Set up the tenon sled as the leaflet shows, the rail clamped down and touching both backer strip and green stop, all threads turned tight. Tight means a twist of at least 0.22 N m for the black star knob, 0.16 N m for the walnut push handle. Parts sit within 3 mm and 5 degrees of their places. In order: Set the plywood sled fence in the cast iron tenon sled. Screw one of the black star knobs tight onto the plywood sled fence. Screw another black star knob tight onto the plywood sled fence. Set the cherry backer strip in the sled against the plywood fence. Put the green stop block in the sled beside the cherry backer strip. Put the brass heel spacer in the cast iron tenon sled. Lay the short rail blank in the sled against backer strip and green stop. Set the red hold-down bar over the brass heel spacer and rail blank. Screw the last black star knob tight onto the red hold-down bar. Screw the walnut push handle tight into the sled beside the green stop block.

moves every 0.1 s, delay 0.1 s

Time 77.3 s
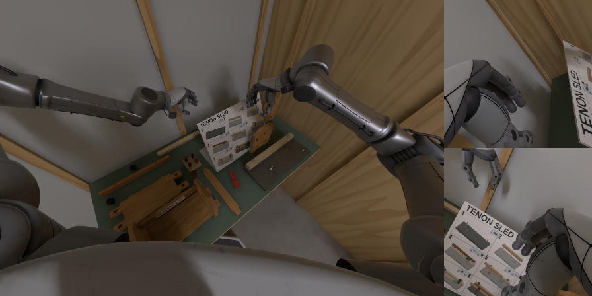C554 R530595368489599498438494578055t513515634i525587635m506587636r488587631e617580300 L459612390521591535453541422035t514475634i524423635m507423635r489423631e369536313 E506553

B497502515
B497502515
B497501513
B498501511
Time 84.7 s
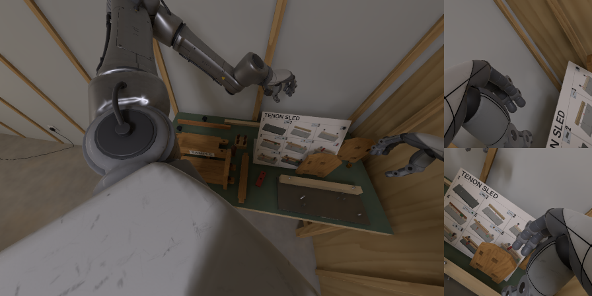C554 R615595306491599506509494599055t513515634i525587635m506587636r488587631e630580197 L560595386537591517417541461035t514475634i524423635m507423635r489423631e441522372 E550554

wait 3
Lt500502501i500497501m500499501
Lt498511502i501487503m500492502r500509496
Lt496523502i501475502m500480502r499527480
Lt495529499i501473499m500471500r500534456
Lt496524496i500478496m500473498r501523450
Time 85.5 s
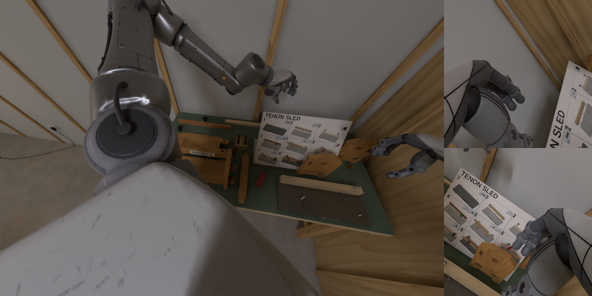C554 R615595306491599506509494599055t513515634i525587635m506587636r488587631e630580196 L560595386537591517417541461068t511492637i526404638m507410637r488442619e441522372 E550554

Lt498513497i500488497m500483498r501507463
Lr501500486
Lr500500494
Lr500499497
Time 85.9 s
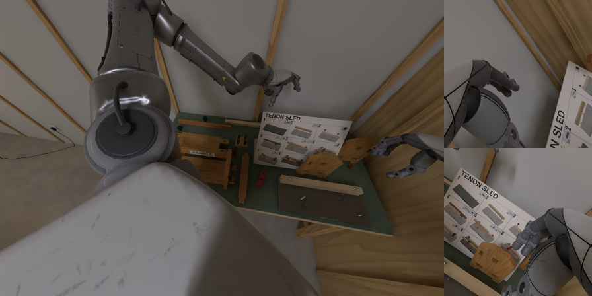C554 R615595306491599506509494599055t513515634i525587635m506587636r488587631e630580196 L560595386537591517417541461104t509509633i526388635m507388635r489457575e441522372 E550554

L496500499r500499497
L492502499500498501500t500499500i500502500
L483505501500496503500m500502500
L473509504501493504500t500498501m500501500
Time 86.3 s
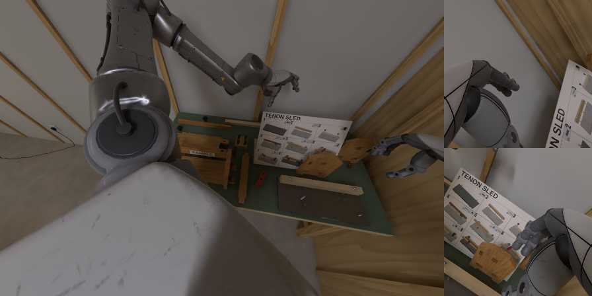C554 R615595306491599506509495599055t513515634i525587635m506587636r488587631e630580196 L558596386535592518418540459104t509509633i526389635m507388635r489456571e438522371 E550554

L461514506501490505500t500498500i500502500m500504500
L453519508501488506500t500493501i500504501m500502500
L448523510500485505500t500500499i500502501m500501500
L446525511500483504500t500499500i500503500m500502500
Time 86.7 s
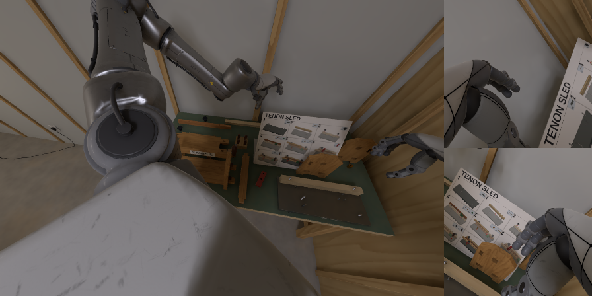C554 R615595306491599506509494599055t513515634i525587635m506587636r488587631e630580197 L540603390526594523422534447098t509505634i526392635m507391635r489457571e428523368 E550554

L446527512499481503500i500504500m500505500
L448528512499480502500t500498501
L448529513499478500500t501496500i500504500m500505500
L449530513499477499500t500498499m500505500
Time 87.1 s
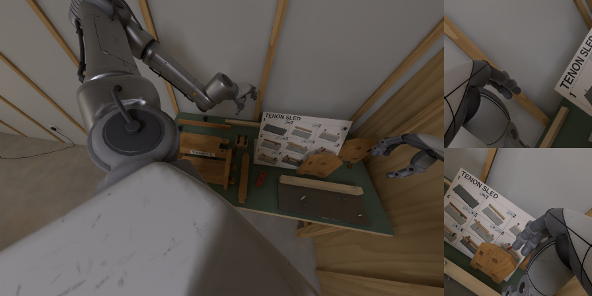C554 R615595306491599506509494599055t513515634i525587635m506587636r488587631e630580197 L518615396516595528439531427092t510504634i526396636m507395635r489457571e419526364 E550554

L449531514499476498500t500498499i500504500m500505500
L450531515499475497500t501497500i500503500m500504500
L450531515499475497500t501495500i500504500m500504500e498515502
L450532514499475497500t501495500i500504500m500504500e499516503
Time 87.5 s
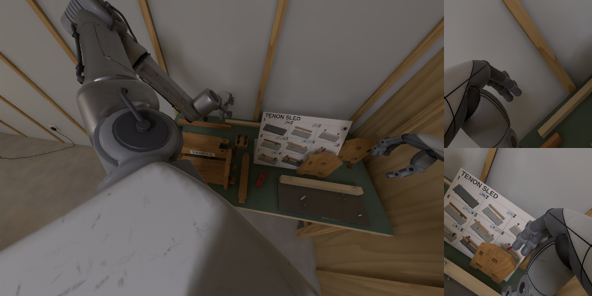C554 R615595306491599506509494599055t513515634i525587635m506587636r488587631e630580197 L495628403510595530470532410084t510501634i525401636m507401635r489457571e416531364 E550554

L449532515499475496500t501496500i500504500m500505500
L449530516499475496500t501495500i500504500m500504500
L449528516497475496500t501495500i500504500m500504500
L448527517496474496500t501495500i500504500m500504500
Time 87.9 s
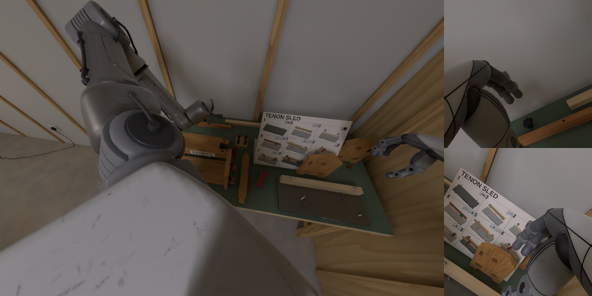C554 R615595306491599506509494599055t513515634i525587635m506587636r488587631e630580196 L473642409504595530506530405072t511495634i525406636m507406635r489457571e415536364 E550554

L447526519494475496500t501495500i500504500m500504500
L447524520492475496500t501495500i500504500m500504500
L447521521491475496500t501495500i500504500m500504500
L446520521490474496500t500498500i500501500m500501500
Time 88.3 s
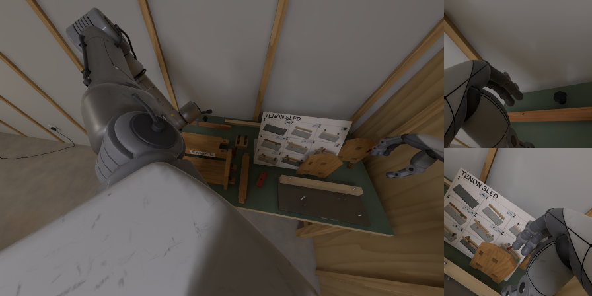C554 R615595306491599506509494599055t513515634i525587635m506587636r488587631e631580196 L450654418501598521542518411061t512488634i525411636m507411635r489457571e414537363 E550554

L447519521489475497500t501486499i500507499m500507499r500500498
L451518521489477499500t500499500i500502500m500502500r499500500
L460519517491481500500t500497500i500504500m500504500r500500501
L471520512493485500500t500499500r500500501
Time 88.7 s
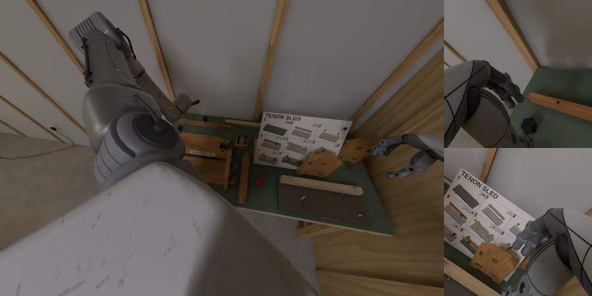C554 R615595306491599506509494599055t513515634i525587635m506587636r488587631e631580196 L431662425501600507568505427048t514480634i525416635m507416635r489456570e415539364 E550554

L484519507496491500500t500501500i500501500m500501500
L494515503t500500501i500501500
L499509500t500490499i500506499m500506499r500500498
Lt500498500i500501500m500501500r500501500
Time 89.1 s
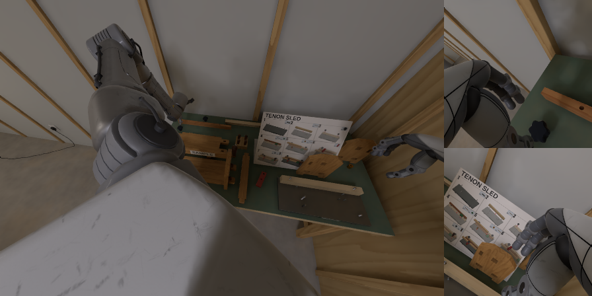C554 R615595306491599506509495599055t513515634i525587635m506587636r488587631e631580196 L422671428501600500578499438049t513482634i525417635m507417635r489456571e420546367 E550554

Lr500500501
Lr500500501
hold
Lt500501500
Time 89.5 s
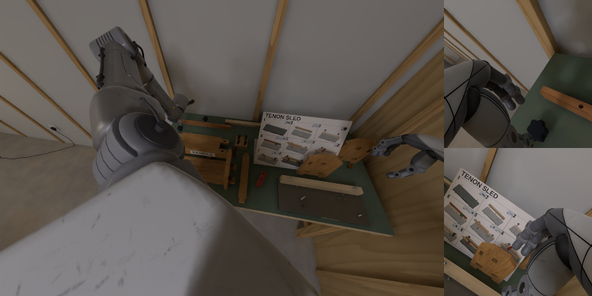C554 R615595306491599506509495599055t513515634i525587635m506587636r488587631e631580196 L422671429500600500578500438046t514480634i525418635m507418635r489457571e420547367 E550554

hold
L501498499
hold
hold
L501505497
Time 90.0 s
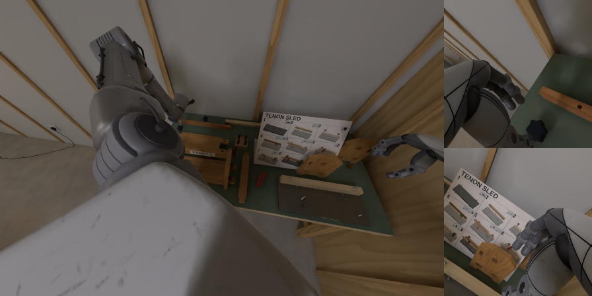C554 R615595306491599506509495599055t513515634i525587635m506587636r488587631e631580196 L422671429500600500578500438046t514480634i525418635m507418635r489457571e420547367 E550554

L501513496t500499500i500501500m500501500
L502520496t500496500i500502500m500502500r500500499
L501524497500500501500t500499500i500501500m500501500r501500500
L501522497t500497500i500502500m500501500r500500499
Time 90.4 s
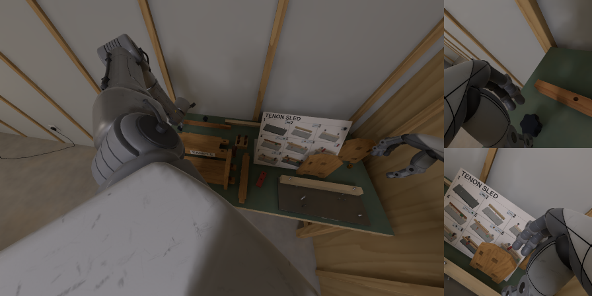C554 R615595306491599506509494599055t513515634i525587635m506587636r488587631e631580196 L423679428500600500578500437042t514478634i525419635m507419635r489457571e423553369 E550554

L500516498t500501500i501500500r500500501
L500507499i501500500
Li500499500
hold
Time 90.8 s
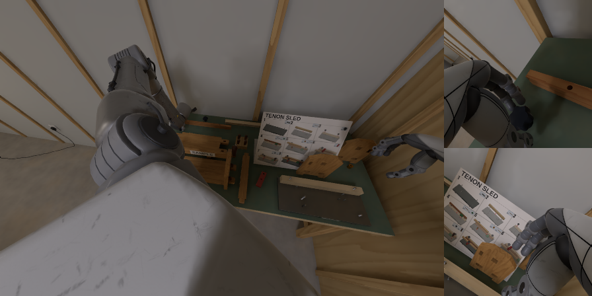C554 R615595306491599506509495599055t513515634i525587635m506587636r488587631e631580196 L423684428500600500578500438043t514479634i526419635m507420635r489457572e424557369 E550554

hold
Lt500499500i500502500m500501500
Lt501495500i500506500m500505500
Lt501492500i500509500m500508500
Lt502490500i500510500m500510500
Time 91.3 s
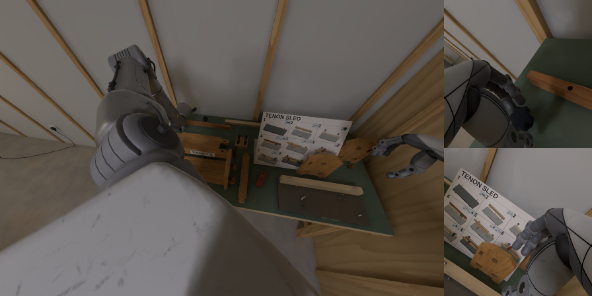C554 R615595306491599506509495599055t513515634i525587635m506587636r488587631e631580196 L423684428500600500578500438037t514476634i526423635m507422635r489457572e424557369 E550554

Lt502490500i500505500m500510500
Lt500494499i499503499m500502499r500500499
Lt502478493i498510496m500509495r500500497
Lt504464485i497518494m499516492
